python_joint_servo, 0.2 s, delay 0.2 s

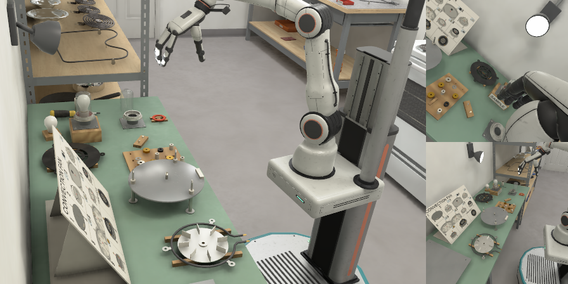R joints 66 9 82 8 89 -98, 398 -444 315, 0 0 -100, 100 0 0, 136, tips 21 -15 175, 30 148 177, 6 149 178, -18 150 173, -40 147 146. Torso joints 433. Base. Camera 1146 1112 919, -44 -76 -48, -88 47 8
arm.servo_j([1.157, 0.165, 1.427, 0.147, 1.560, -1.705])
arm.gripper.move(0.136)
arm.move_thumb(0.021, -0.015, 0.175)
arm.move_index(0.030, 0.148, 0.177)
arm.move_middle(0.006, 0.149, 0.178)
arm.move_ring(-0.018, 0.150, 0.173)
arm.move_little(-0.040, 0.147, 0.146)
torso.move(0.433)
base.move(0.000, 0.000, 0.000)

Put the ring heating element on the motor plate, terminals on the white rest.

arm.servo_j([1.157, 0.165, 1.423, 0.146, 1.564, -1.704])
torso.move(0.390)
